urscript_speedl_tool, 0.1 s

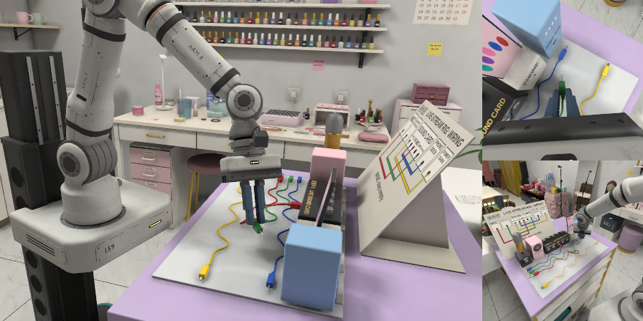R 39 332 627, 12 92 -38, -95 -1 -32, 11. Camera 412, 1 32 95, 100 -3 0

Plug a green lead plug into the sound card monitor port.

speedl(in_tool([-0.051, -0.063, -0.020, 0.42, 0.04, -1.02]), a=5)
rq_move(255)
